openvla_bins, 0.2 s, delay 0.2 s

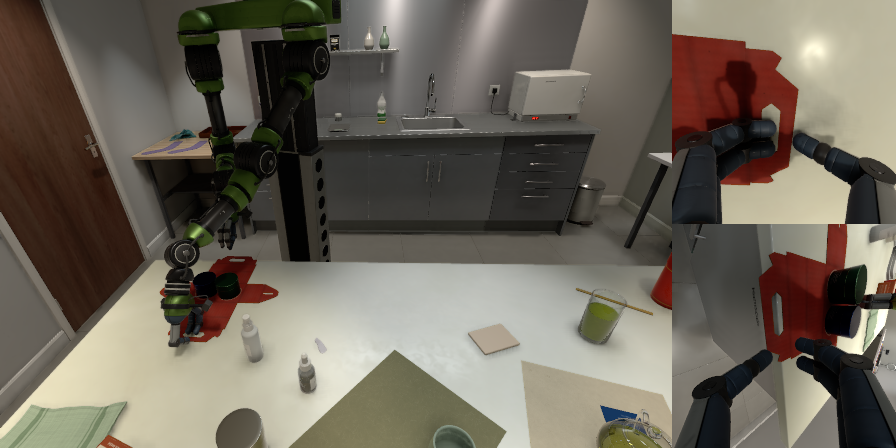R -395 75 1230, 0 97 -23, -6 -23 -97, 25, tips 0 -21 145, 12 21 147, -12 21 147. L -394 309 911, 4 88 48, -11 48 -87, 16, tips 0 17 130, 12 -16 130, -12 -15 130. Base. Camera 1605, -5 -87 -50

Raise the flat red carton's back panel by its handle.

128 128 128 128 128 128 50 128 128 128 128 128 128 128 128 128 128 128 129 128 128 128 32 128 128 128 128 128 128 128 128 128 128 128 128
